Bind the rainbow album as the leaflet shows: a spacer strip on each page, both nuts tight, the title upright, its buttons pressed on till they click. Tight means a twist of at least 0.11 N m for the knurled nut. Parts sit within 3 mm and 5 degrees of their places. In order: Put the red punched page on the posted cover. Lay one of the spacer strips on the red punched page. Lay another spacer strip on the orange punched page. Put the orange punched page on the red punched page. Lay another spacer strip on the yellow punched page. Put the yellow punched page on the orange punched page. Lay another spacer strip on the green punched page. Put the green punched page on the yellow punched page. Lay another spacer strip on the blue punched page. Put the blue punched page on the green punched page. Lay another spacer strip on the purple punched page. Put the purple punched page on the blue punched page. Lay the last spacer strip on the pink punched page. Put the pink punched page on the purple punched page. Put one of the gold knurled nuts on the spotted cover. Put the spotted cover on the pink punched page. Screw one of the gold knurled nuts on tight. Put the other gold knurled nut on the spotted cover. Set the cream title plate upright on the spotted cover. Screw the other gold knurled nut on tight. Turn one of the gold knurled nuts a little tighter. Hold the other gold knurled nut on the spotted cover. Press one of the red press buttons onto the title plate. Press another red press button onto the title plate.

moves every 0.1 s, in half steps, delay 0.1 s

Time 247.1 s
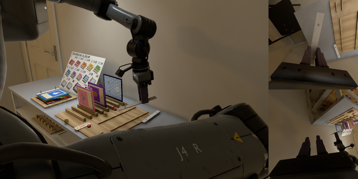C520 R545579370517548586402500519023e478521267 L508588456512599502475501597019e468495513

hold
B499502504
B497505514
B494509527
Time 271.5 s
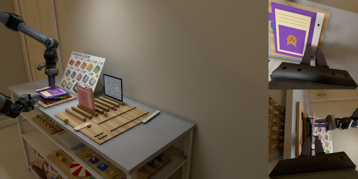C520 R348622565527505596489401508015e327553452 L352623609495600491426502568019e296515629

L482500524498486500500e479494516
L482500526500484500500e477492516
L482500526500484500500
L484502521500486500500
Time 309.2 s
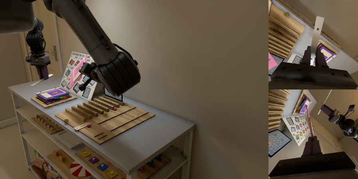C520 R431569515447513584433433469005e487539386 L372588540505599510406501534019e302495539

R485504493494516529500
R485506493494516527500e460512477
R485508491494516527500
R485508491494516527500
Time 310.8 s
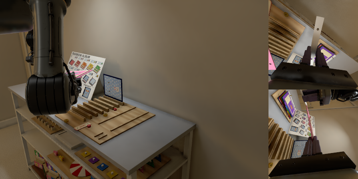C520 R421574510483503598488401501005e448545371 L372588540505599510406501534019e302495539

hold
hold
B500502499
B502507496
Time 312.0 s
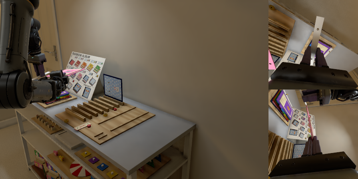C520 R403574523495503600489401503005e413545383 L358588560506599510411501546019e289495568

B516563465
B516565465
B517565465
B518565464
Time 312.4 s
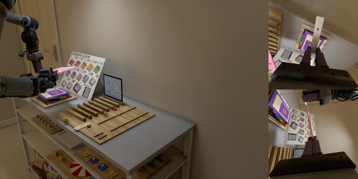C520 R388574537506503600489401504005e383545396 L348588579507599509417501555019e280495594

B517564465
B516561466
B515558468
B514554471
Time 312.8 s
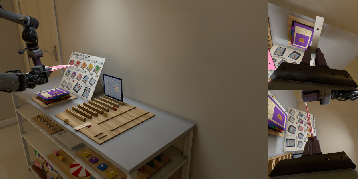C520 R376574553517503598490401505005e356545413 L341588598508599508423501564019e274495620

B512548474
B510542477
B509535480
B507528484
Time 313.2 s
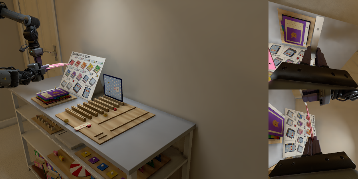C520 R369574564524503597490401506005e338545426 L337588611509599507428501569019e272495639

B505521489
B503513493
hold
hold
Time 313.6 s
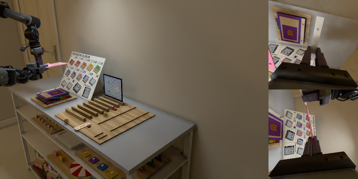C520 R367574568527503596490401506005e332545431 L336588616509599507430501571019e272495645

hold
hold
hold
hold
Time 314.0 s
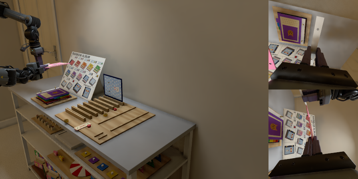C520 R367574567527503596490401506005e333545430 L336588616509599507430501571019e272495644

R500504500 L500502500
R496520502 L502510500
R491540507 L504522500498500502500
R487558509 L504532500496500502500
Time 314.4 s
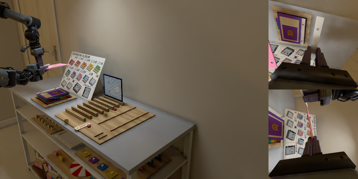C520 R366577568527503596490401506005e333546431 L336590616509599507430501571019e272495644

R487570509498502498500 L504536498496500502500
R485574511 L504540496496500504500
R483572512 L504544496
R489568509 L506544497498500502500
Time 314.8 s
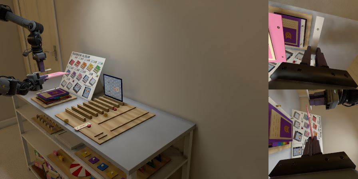C520 R363595570528504596489401507005e331550440 L337600615506600504430501571019e275501642

R493566509 L506542496496500502500
R497558506 L506540497496502504500
R498550504 L506538499496500504500
R500544500 L506534497496500502500e515512491
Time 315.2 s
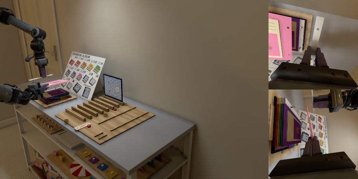C520 R362608572528504596489401507005e332554447 L339609614502600501430501571019e279506640

R500536498 L502530498
R500524500 L500520498498500500500
R500514500 L500512500
hold
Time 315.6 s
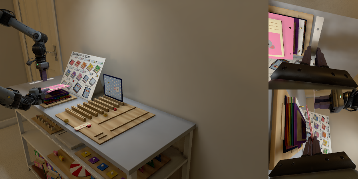C520 R361614572528504596490401507005e334555451 L339614614502600500430502571019e280508638

hold
L500500500
R500502500 L500500500500500502500
hold
hold
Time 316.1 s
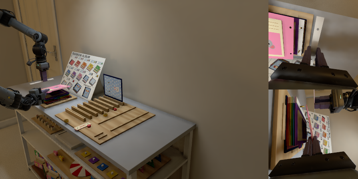C520 R362614572528504596490401507005e334555451 L339614614501600500430501571019e280508638

hold
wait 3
L502500498
hold
L500500500
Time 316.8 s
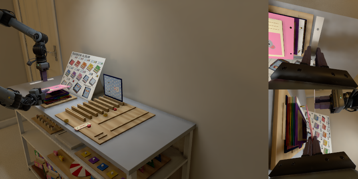C520 R362614572528504596490401507005e334555451 L339614614501600500430501571019e281508638

hold
R496500502
R491502507
R487502511
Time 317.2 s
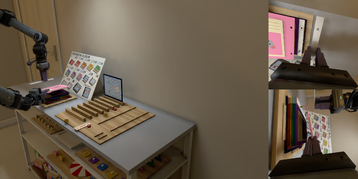C520 R361615572528504596490401507005e333555452 L339614614501600500430501571019e281508638

R485502515
R485502515
R485502513
R489504509
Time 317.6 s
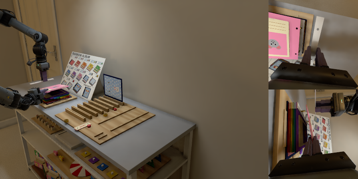C520 R357615575528504596490401507005e332556454 L339614614501600500430501571019e281508638

R494508504
R498508500
R500504500
R500502500
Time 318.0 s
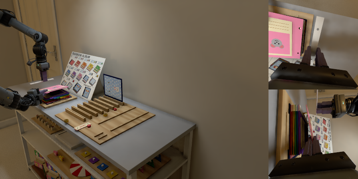C520 R357617576528504596490401507005e332556456 L339614614501600500430501571019e281508638

hold
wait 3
R500502500
R500502500502500502500
R500502502
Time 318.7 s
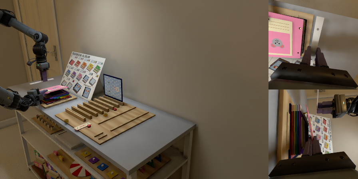C520 R357617576528503596490401506005e332556456 L339614614501600500430501571019e281508638

R500504502
R500504500
R500504498
R500506498
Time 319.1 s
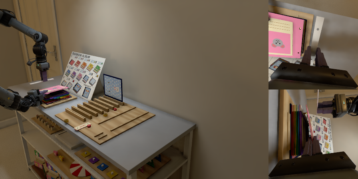C520 R357618576528503596490401506005e332556457 L339614614501600500430501571019e281508638

R500504500
R500502500
hold
hold
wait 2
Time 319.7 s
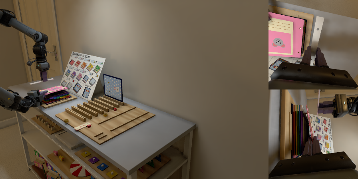C520 R357618576528503596490401506005e332557457 L339614614501600500430501571019e281508638

R500502502
R500504502
hold
R500504500
R500506500
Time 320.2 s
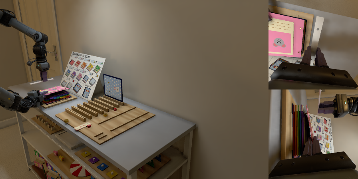C520 R356619576528503596490401506005e332557458 L339614614501600500430501571019e281508638

hold
R500502500498500498500
R500502500
R500500500498500496500
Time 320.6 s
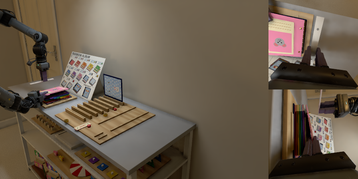C520 R357620576528504596490401507005e332557458 L339614614501600500430501571019e281508638

R500498502496500496500
R500498500496500496500
hold
R500500500
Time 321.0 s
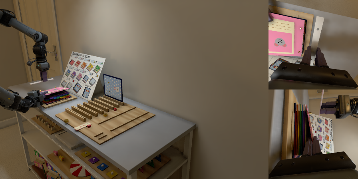C520 R356620576528506596487401510005e332557457 L339614614501600500430501571019e281508638

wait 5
R500500500500500500514
R500500500500500500508
hold
hold
hold
hold
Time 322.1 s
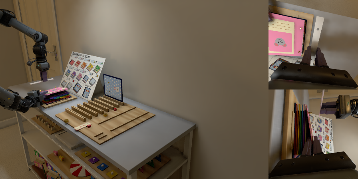C520 R356620576528506596487401510013e332557458 L339614614501600500430501571019e281508638

R498500498
R496500494
R491502491
R489502487
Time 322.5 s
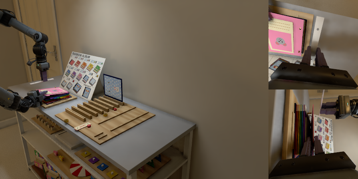C520 R356620576528506596487401510013e332556457 L339614614501600500430501571019e281508638

R487502485
R487502485
R489500485 L506502497
R489500485 L513506491500500498500
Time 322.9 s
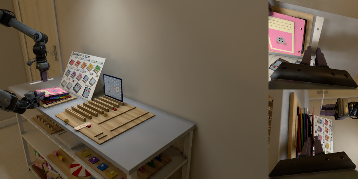C520 R353620572528506596487401510013e330555454 L339614614501600500430501571019e281508638

R488500483 L523510482
R486500481 L526512480
R488500481500500500504 L530514479498500498500
R488502481 L532514479
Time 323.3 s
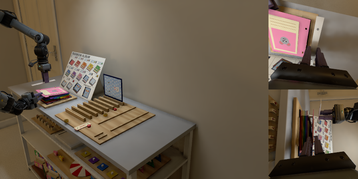C520 R350620568528506596487401510013e329554451 L344616610502600499430502571019e286511635

R488502483 L529514481
R495500488 L525514482500500498500
R497500494500500500505 L517514487
L507514493e511502493
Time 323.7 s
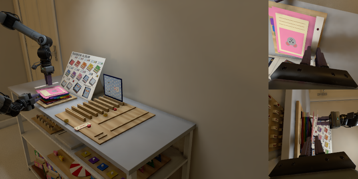C520 R348621565528506596487401510018e328553450 L350619606503600498430504571019e291514631

R500500500500500500497 L502512500
L502510500
R500500500 L502510498
L500506500
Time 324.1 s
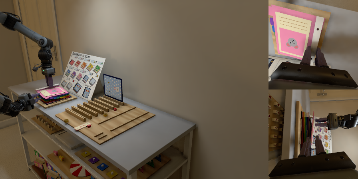C520 R348621565528506596487401510018e328553450 L351622605503600498430504571019e292514630

hold
L498502502
hold
hold
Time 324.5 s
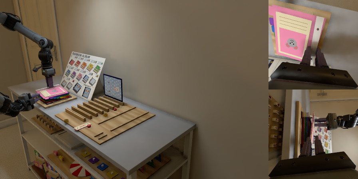C520 R348621565528506596487401510015e328553450 L351623606503600498430504571019e292514630

hold
hold
hold
hold
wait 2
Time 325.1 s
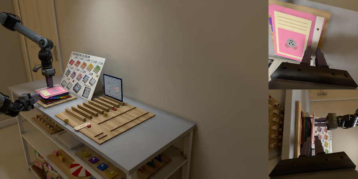C520 R348621565528506596487401510015e328553450 L351623606503600498430504571019e292514630

hold
hold
hold
hold
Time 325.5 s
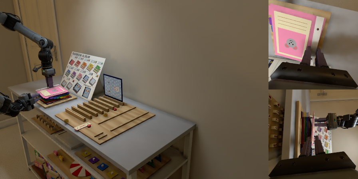C520 R348621565528506596487401510015e328553450 L351623606503600498430504571019e292514630

hold
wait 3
R500500500502500502503
R498500502504500504500
R496498504504502504500 L500502498
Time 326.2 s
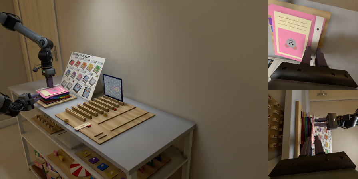C520 R348621565528505596488401509015e328554450 L351623606503600498430504571019e292514630

R497498506506504505500
R497500506507504507494 L500504498
R497498506507504507500
R498498504506504505500
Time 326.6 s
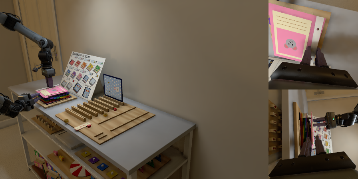C520 R348620566530502595493400504018e326554453 L351623605503600498430504571019e292514630

R498498504508504505500
R496500504506504505500
R498498504504502506500
hold
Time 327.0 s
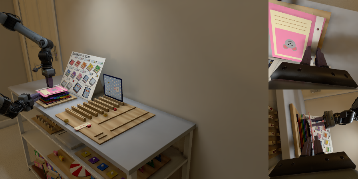C520 R347620567533498594497400499012e325554456 L351623605503600498430504571019e292514630

R500500500
hold
R500500500500500500503 L500500500500500500500
hold
